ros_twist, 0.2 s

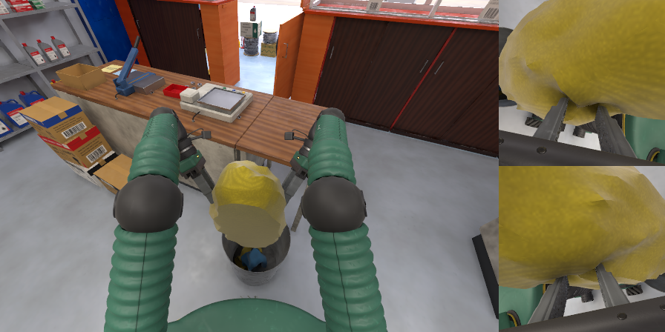R 454 -101 988, -46 47 -75, 85 -1 -52, 41. L 461 114 987, -42 -48 -77, -86 -6 51, 42. Base. Head 0 47. Camera 115 3 1497, 68 0 -73, 0 -100 0

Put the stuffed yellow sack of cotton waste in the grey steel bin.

right_twist: {linear: {x: 0.000, y: 0.000, z: 0.000}, angular: {x: 0.00, y: 0.00, z: 0.00}}
right_gripper: {position: 0.039}
left_twist: {linear: {x: 0.000, y: 0.000, z: 0.000}, angular: {x: 0.00, y: 0.00, z: 0.00}}
left_gripper: {position: 0.039}
cmd_vel: {linear: {x: 0.071, y: 0.195}, angular: {z: -0.41}}
head: {pan: 0.00, tilt: 0.00}
